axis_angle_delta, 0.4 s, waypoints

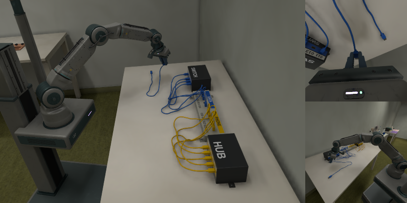R 546 546 105, 16 37 -92, -92 39 0, 13. Base. Camera 848 -990 816, -22 81 -54, 98 20 -8

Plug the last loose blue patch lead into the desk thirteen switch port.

position: 4.9 -4.1 1.0; rotation: 0.01 -0.01 -1.00 28.5; gripper: 0.0
base: 0.0 0.0 0.0
